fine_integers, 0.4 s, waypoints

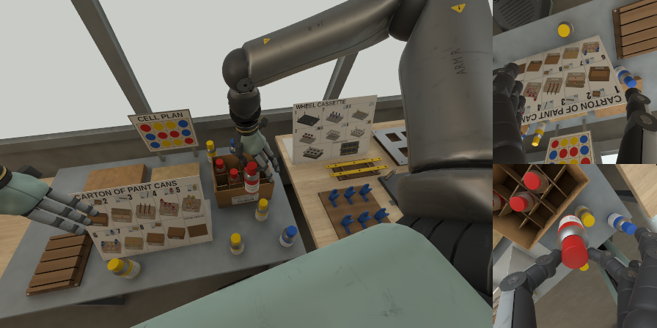R 460 -163 326, -10 -7 -99, -77 -63 12, 28, tips 0 -24 144, 23 78 145, 0 22 146, -23 80 145. L 440 340 375, -1 0 -100, 50 86 -1, 126, tips 0 76 145, 23 -74 147, 0 -74 147, -23 -74 147. Base. Camera 126 -24 803, 57 -21 -79, -34 -94 0
45981,-16347,32581,27417,-12942,-920,2755,0,-2370,14444,2303,7848,14476,0,2156,14630,-2303,7968,14460,44008,34044,37478,-8158,-30226,86,12610,0,7574,14486,2303,-7405,14655,0,-7405,14655,-2303,-7405,14655,0,0,0

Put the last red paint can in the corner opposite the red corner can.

50571,-23747,32146,27064,-13426,-868,1298,0,-1122,14043,2303,7837,14485,0,315,14000,-2303,7929,14478,43976,34023,37475,-8159,-30223,63,12610,0,7573,14486,2303,-7405,14655,0,-7405,14655,-2303,-7405,14655,0,-8,-5
